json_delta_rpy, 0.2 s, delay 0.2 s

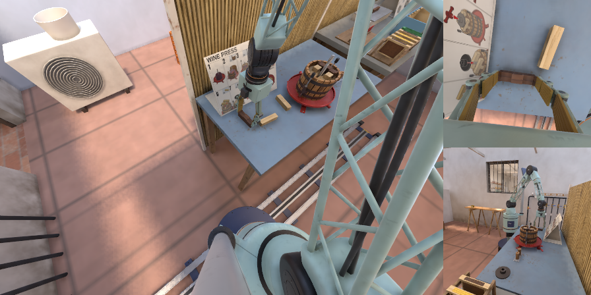R 541 386 804, 0 0 -100, -39 -92 0, 109. Base. Head 31 64. Camera 33 242 1445, 38 23 -90, 51 -86 0

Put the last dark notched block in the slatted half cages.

{"arm": {"position": {"x": 1.8, "y": -1.3, "z": 17.5}, "grip": 0.56}}
